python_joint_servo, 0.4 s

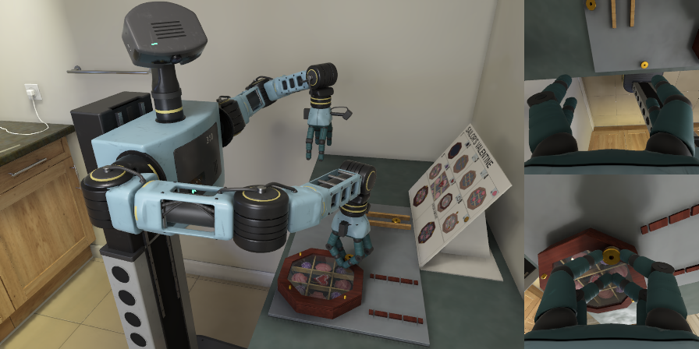R joints 88 -1 -98 70 -90 87 -91, 462 56 64, -3 -8 -100, 96 -29 0, 19, tips 18 -18 131, 19 17 130, -19 6 128, -19 -6 128. L joints 108 94 -85 130 -76 108 -52, 321 359 224, 0 0 -100, 0 -100 0, 106, tips 19 61 131, 19 -61 131, -19 -61 131, -19 61 131. Torso joints 691. Base. Camera 544 -682 662, -33 83 -44, 94 35 -4
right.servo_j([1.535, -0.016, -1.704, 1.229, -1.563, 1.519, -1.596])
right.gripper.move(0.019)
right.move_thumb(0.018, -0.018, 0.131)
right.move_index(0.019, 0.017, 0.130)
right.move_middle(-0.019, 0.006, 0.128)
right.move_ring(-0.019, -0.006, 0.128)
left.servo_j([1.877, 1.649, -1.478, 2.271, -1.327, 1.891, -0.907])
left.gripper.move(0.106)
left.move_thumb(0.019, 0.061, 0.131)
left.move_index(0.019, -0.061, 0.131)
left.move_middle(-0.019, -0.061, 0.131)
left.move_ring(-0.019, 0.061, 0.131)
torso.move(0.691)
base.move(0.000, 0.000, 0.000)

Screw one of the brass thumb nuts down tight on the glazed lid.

right.servo_j([1.513, -0.010, -1.677, 1.227, -1.517, 1.500, -0.600])
right.gripper.move(0.004)
right.move_thumb(0.018, -0.008, 0.127)
right.move_index(0.019, 0.001, 0.124)
right.move_middle(-0.019, -0.001, 0.125)
right.move_ring(-0.019, 0.000, 0.125)
